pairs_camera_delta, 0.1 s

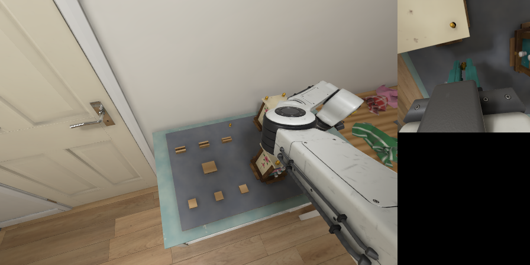R 422 49 669, -20 62 76, -22 -78 58, 12. Base. Camera 680, 0 -60 -80

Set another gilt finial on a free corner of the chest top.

position x=-12 y=-32 z=-49 rotation rx=-0.3 ry=+5.7 rz=+7.1 grip=-12 | base forward=+0 left=+0 turn_left=+0.0
